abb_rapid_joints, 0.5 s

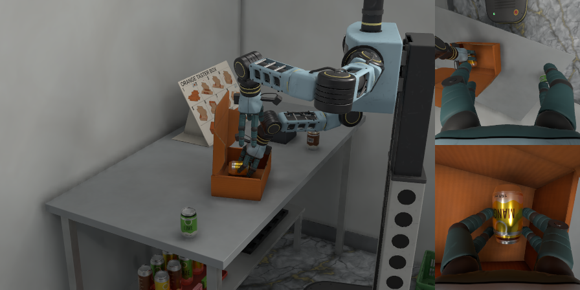R joints 1 -6 -32 91 -26 -78 111, 456 -63 35, 44 -15 -89, 15 -96 24, 44, tips 19 -29 130, 19 31 131, -19 32 131, -19 -31 131. L joints 113 80 -110 125 -74 80 132, 381 259 311, 0 -26 -97, 1 97 -26, 112, tips 19 66 131, 19 -66 131, -19 -66 131, -19 66 131. Torso joints 793. Base. Camera 127 1829 922, 21 -90 -38, -98 -22 0
T_ROB_R: MoveAbsJ [1.2,-6.2,-31.6,91.0,-26.0,-77.7,111.0], vmax, fine, tool0;
T_ROB_R: g_MoveTo 43.9;
T_ROB_R: Set_thumb [18.8,-29.4,130.3];
T_ROB_R: Set_index [18.6,30.7,130.8];
T_ROB_R: Set_middle [-18.6,32.2,130.9];
T_ROB_R: Set_ring [-18.6,-31.2,131.0];
T_ROB_L: MoveAbsJ [113.0,80.5,-109.7,124.5,-74.2,80.2,131.8], vmax, fine, tool0;
T_ROB_L: g_MoveTo 111.7;
T_ROB_L: Set_thumb [18.6,66.2,130.8];
T_ROB_L: Set_index [18.6,-66.2,131.2];
T_ROB_L: Set_middle [-18.6,-66.4,131.3];
T_ROB_L: Set_ring [-18.6,66.2,131.3];
Set_torso [793.2];
Set_base [0.0,0.0,0.0];

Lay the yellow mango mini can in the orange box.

T_ROB_R: MoveAbsJ [-1.1,-6.9,-33.8,100.6,-28.1,-85.9,108.6], vmax, fine, tool0;
T_ROB_R: g_MoveTo 88.7;
T_ROB_R: Set_thumb [18.9,-52.1,130.6];
T_ROB_R: Set_index [18.6,51.9,131.1];
T_ROB_R: Set_middle [-18.6,50.9,130.8];
T_ROB_R: Set_ring [-18.6,-51.2,131.0];
T_ROB_L: MoveAbsJ [113.0,80.7,-109.7,124.7,-74.3,80.2,131.8], vmax, fine, tool0;
T_ROB_L: Set_thumb [18.6,66.2,130.9];
T_ROB_L: Set_index [18.6,-66.1,131.3];
T_ROB_L: Set_middle [-18.6,-66.3,131.4];
T_ROB_L: Set_ring [-18.6,66.1,131.4];
Set_base [-0.2,0.0,0.0];
